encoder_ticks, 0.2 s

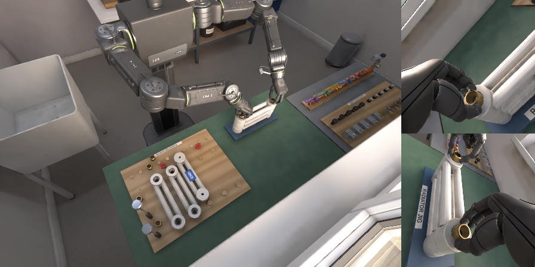R joints 83 0 -101 81 63 -46 37, 487 187 917, 0 0 -100, 56 83 0, 21, tips 13 19 105, 21 53 105, 5 52 106, -9 36 47, -18 35 43. L joints 97 82 -117 108 68 -35 28, 493 385 917, 0 -1 -100, -99 17 -1, 21, tips 12 -20 105, 20 -54 106, 5 -53 105, -9 -36 47, -18 -36 43. Torso joints 739. Base. Camera 854 -307 1642, -45 31 -84, 54 84 2
2992,2046,902,2968,2764,1522,2466,21,13,19,105,21,53,105,5,52,106,-9,36,47,-18,35,43,3154,2983,714,3278,2817,1645,2363,21,12,-20,105,20,-54,106,5,-53,105,-9,-36,47,-18,-36,43,739,0,0,2048

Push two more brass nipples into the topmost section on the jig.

3007,2055,912,2985,2776,1509,2465,24,13,17,105,21,55,105,5,54,106,-9,36,47,-18,34,43,3163,2990,721,3286,2827,1630,2355,23,12,-19,105,20,-56,106,5,-55,105,-9,-36,46,-18,-36,43,739,0,0,2048
